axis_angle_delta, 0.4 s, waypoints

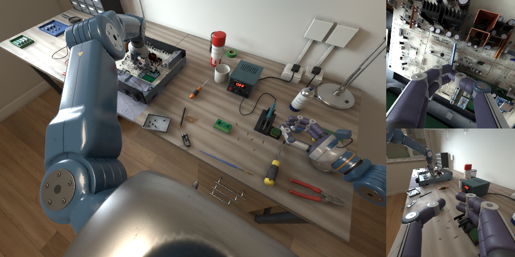R 517 -81 180, 41 90 -17, 91 -42 0, 19, tips 0 -18 145, 12 17 147, -12 18 147. L 611 649 57, 8 28 -96, 29 -92 -25, 0, tips 0 4 144, 12 -5 146, -12 -6 146. Camera 135 35 607, 44 27 -86, 52 -86 -1

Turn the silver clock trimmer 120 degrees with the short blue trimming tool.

right position: 0.0 0.0 0.0; rotation: 0.97 0.17 -0.14 0.1; gripper: 1.9; thumb: 0.0 -0.1 0.0; index: 0.0 0.1 -0.1; middle: 0.0 0.1 0.0
left position: 0.1 -0.2 -0.2; rotation: -0.04 0.03 1.00 6.6; thumb: 0.0 -0.3 -0.1; index: 0.0 0.3 -0.1; middle: 0.0 0.4 -0.1
